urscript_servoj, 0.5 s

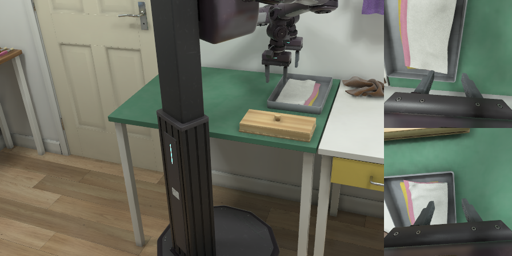R joints 72 -6 -108 69 -69 -11 133, 407 85 102, 0 0 -100, -54 84 0, 60. L joints 35 5 -5 53 -69 -82 102, 572 179 102, 0 -1 -100, -54 84 -1, 60. Torso joints 850. Base. Camera -806 -1171 862, 46 74 -49, 82 -56 -7
servoj([1.2562, -0.1009, -1.8882, 1.2029, -1.1974, -0.1958, 2.3193]) # right
rq_move(115) # right
servoj([0.6046, 0.0928, -0.0889, 0.9281, -1.1992, -1.4289, 1.7843]) # left
rq_move(115) # left
set_torso([0.850])
set_base([0.000, 0.000, 0.0000])

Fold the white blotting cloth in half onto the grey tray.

servoj([1.2829, -0.0979, -1.8969, 1.2320, -1.2004, -0.1778, 2.3462]) # right
servoj([0.5288, 0.0203, 0.0241, 1.0431, -1.0138, -1.5651, 1.5505]) # left
set_torso([0.851])
